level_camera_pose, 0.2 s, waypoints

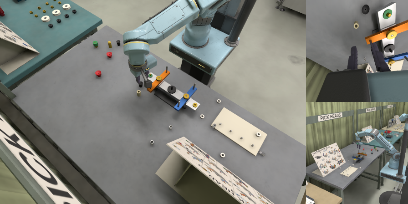R -51 634 478, 0 100 1, 79 0 61, 31. Base. Camera 775, 1 86 50, 100 -1 0
R487659370500600501579500561031 B500500500

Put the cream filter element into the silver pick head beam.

R485670370500600501571500570031
